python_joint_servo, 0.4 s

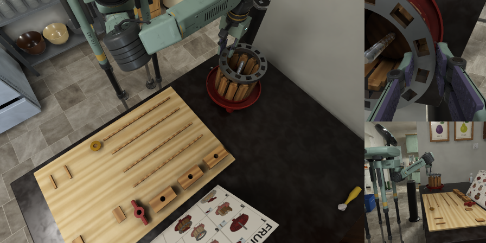R joints 15 116 -75 108 -61 95 164, 523 308 973, 0 -1 -100, -91 -42 1, 27. Torso joints 590. Base. Camera 938 -102 1551, -36 19 -91, 46 89 0
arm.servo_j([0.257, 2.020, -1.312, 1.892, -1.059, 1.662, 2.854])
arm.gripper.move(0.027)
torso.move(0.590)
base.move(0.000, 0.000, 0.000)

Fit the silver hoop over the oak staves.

arm.servo_j([0.267, 2.010, -1.320, 1.916, -1.078, 1.640, 2.862])
arm.gripper.move(0.000)
